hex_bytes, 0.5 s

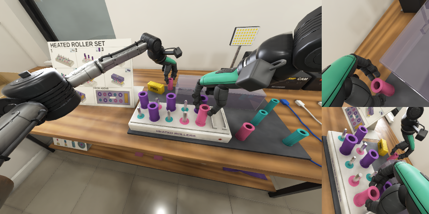R 116 230 233, -4 100 3, -56 -4 83, 23, tips 15 24 124, 24 62 125, 6 63 125, -10 43 56, -22 42 51. L 31 289 515, 1 100 1, -58 1 -82, 35, tips 15 -22 125, 23 -72 125, 6 -72 125, -10 -40 66, -22 -39 60. Base. Camera 357, -4 69 73, 100 6 0

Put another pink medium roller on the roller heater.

7F97F9865800800800E9D800800800800800800800800800800800800800800800800800800800800800A0C800800800800800800800800800800800800800800800800800800
